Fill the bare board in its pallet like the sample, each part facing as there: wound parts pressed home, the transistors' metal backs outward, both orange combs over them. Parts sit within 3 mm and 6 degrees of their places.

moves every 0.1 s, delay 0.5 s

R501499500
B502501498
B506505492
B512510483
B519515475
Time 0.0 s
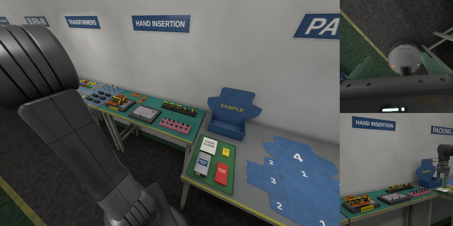C539 R393613358500600500586500552110e448515294

R499501500 B526520467
R499501500 B531524459
B536527452
B541530447
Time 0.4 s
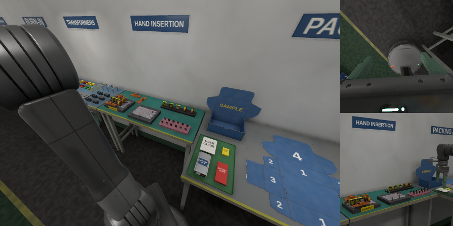C539 R393612358500600500586500552110e447515294

B546533441
B550536436
B553538432
B555540429
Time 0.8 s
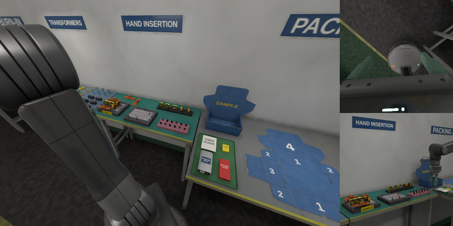C539 R393612358500600500586500552110e448515294

B557540426
B558541425
B558541426
B558541427
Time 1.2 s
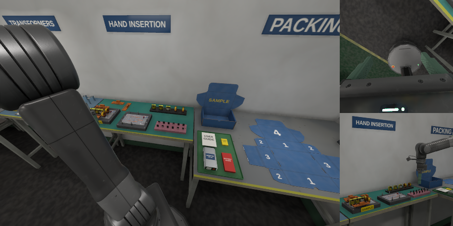C539 R393612358500600500586500552110e448515294

B556540428
B554538430
B551536434
B548534439
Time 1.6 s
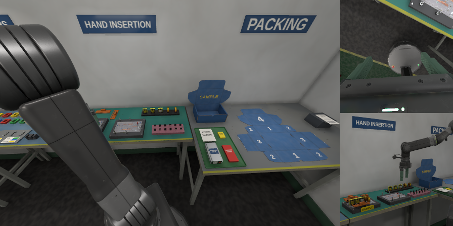C539 R393613358500600500586500552110e448515294

B543532444
B538529450
B533525457
B527521464
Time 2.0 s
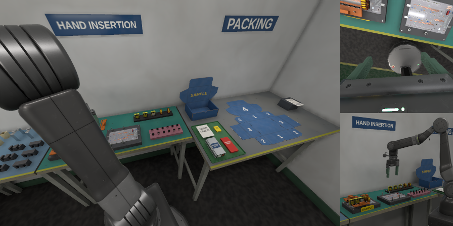C539 R394613358500600500586500552110e448515294

B521516471
B515512479
B509507488
hold
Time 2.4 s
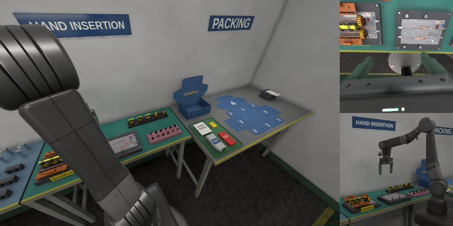C539 R394613358500600500586500552110e449515294

hold
R505501504
R509504511
R514507518
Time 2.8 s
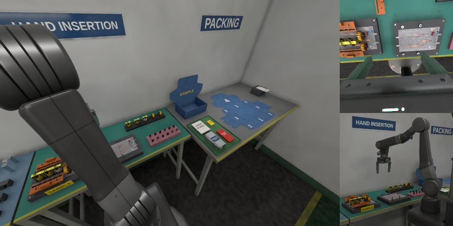C539 R394613358500600500586500552110e449515294

R519509524500500500460
R526512532500500500460
R531514539500500500460
R533515542
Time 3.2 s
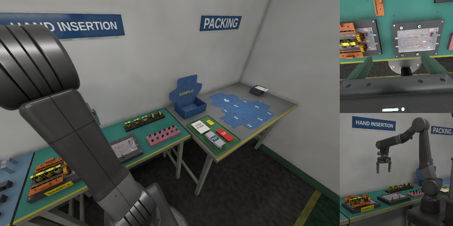C539 R395613360500600500586500552110e448515295

R533515542501500500460
R533515541501500500460
R533515541501500500468
R533515541
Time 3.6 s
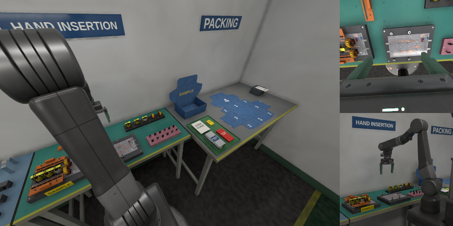C539 R406619373500600499586501552104e447517303

R533515541
R532515540
R532515540
R533515540
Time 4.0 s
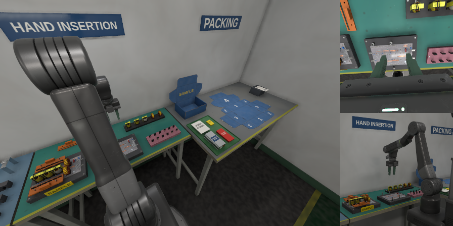C539 R420625392499600500586501552032e447521316

R533515541500501499500
R532516541
R531517540
R532517539501500500500
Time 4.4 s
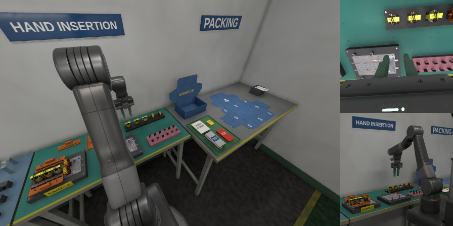C539 R434632410499600500586501552032e449528330

R531518539
R530521538
R527523534
R521524526
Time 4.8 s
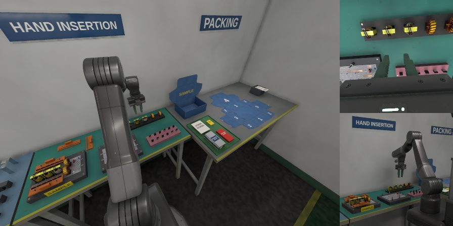C539 R448640427500600499586500551032e453539345

R513522517
R507516508
R502511502
R500505499
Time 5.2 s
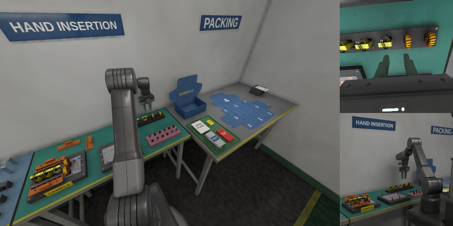C539 R461649444500600499586501551032e458552360

hold
hold
hold
hold
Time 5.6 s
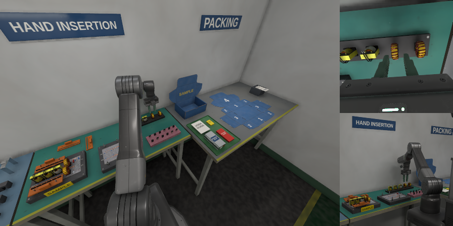C539 R465658449500600499586500551032e459559365

hold
R499498498
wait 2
R500499499
hold
R499502498
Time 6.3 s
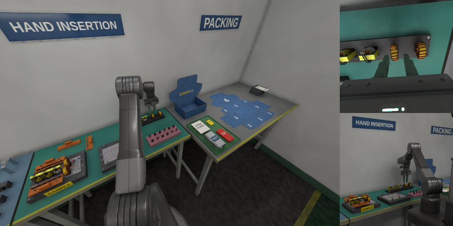C539 R465658449500600500586500551032e459559365

R498508497
R497513497
R498517497
R499517498
R500514499
R500510499
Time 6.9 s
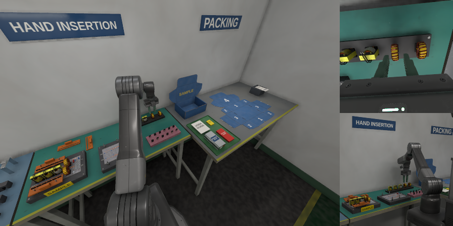C539 R465659449500600500586500551032e459560365

R500506499
R500503499
R500501499
hold
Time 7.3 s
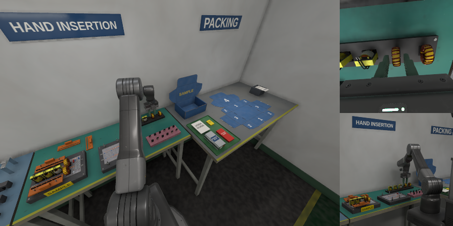C539 R465666448500600500586500551032e458563367

R500499498500500500468
hold
hold
R499499499
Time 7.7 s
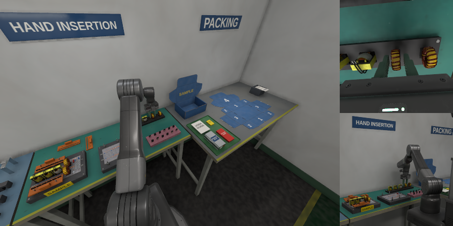C539 R465669448500600500586500551032e458564368

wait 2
R500498499
R500493499
R500486498
R498476496
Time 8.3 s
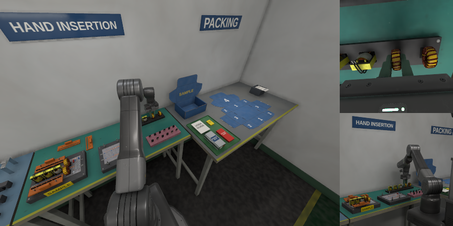C539 R465669448500600500586500551018e458564368

R496468492
R491464481
R485466470
R480475460
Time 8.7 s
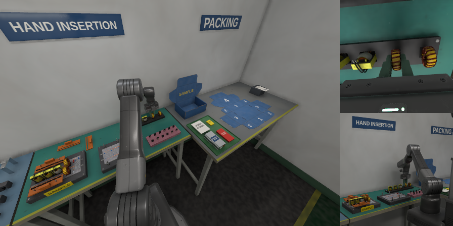C539 R465666448500600500586500551018e459562367

R477485454
R476493452
R476497452
R476499452
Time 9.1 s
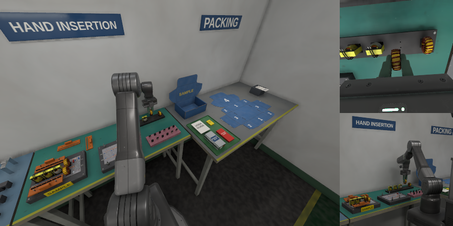C539 R461652441500600500586500551018e457551358

R476500451
R476500451
R476501452
R476503452
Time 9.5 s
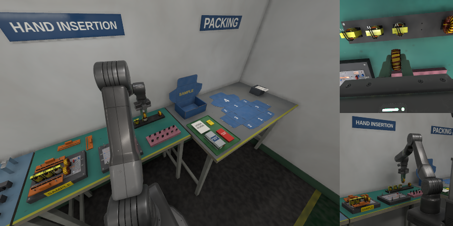C539 R451649421500600500586500551018e453538344

R477506452
R478509454
R480513458
R485518468
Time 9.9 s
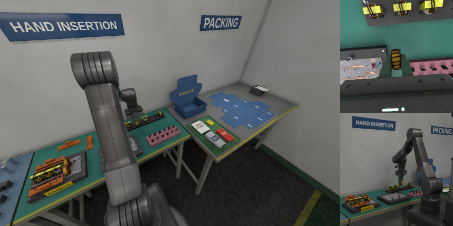C539 R440649401500600500586500551018e449529332

R490520479
R495517490
R499511496
R501505498
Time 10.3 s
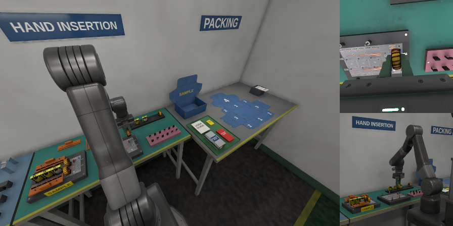C539 R430654381500600500586500551018e444525322

hold
hold
R500499500
hold
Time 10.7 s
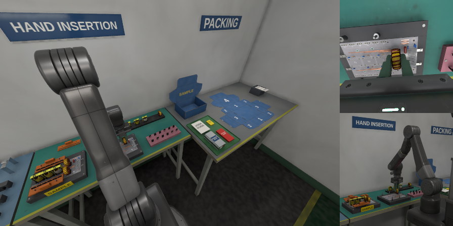C539 R427661376500600500586500551018e441527324

hold
hold
R501499500
hold
hold
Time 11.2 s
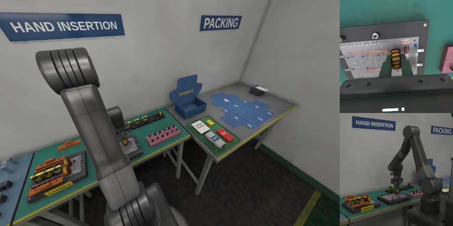C539 R427662376500600500586500551018e440527324

hold
R500501500
R499503500
R500503500
hold
R501502499
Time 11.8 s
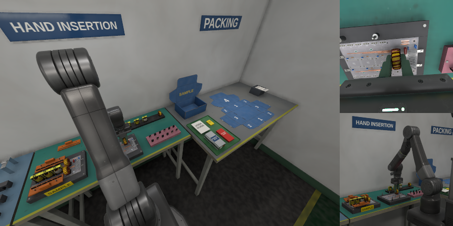C539 R427662376500600500586500551018e440527324

hold
R500504499
R500505499
R501506499
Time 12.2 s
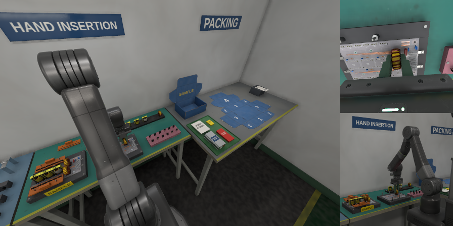C539 R427663376500600500586500551018e440528325

R501507499
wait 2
R501502499
R501498499
R501497498
R502497497
hold
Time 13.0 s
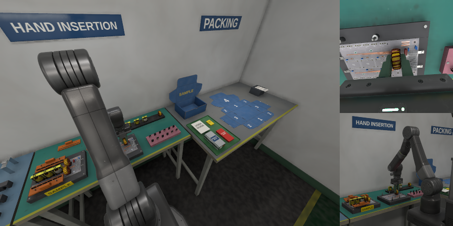C539 R427663377500600500586500551018e440528326

R501500499
R500501499
R500502499
R500502499
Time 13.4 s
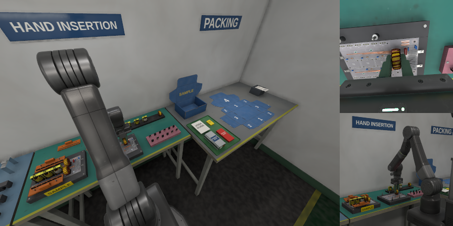C539 R427662376500600500586500551018e440527324

R501502499
hold
hold
R501502499
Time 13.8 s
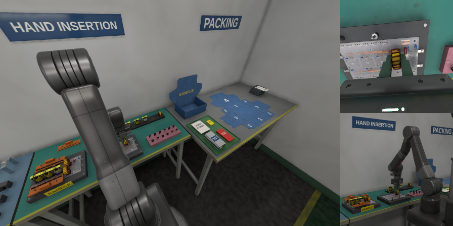C539 R427663376500600500586500551018e440528325

R501505499
R501507499
R501509499
R501510499
R501512499500501500500
hold
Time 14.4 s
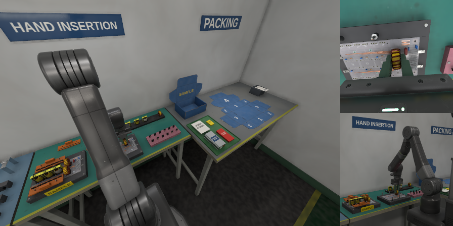C539 R427663376500600500586500551018e440528326

R501512499
hold
hold
R501509499
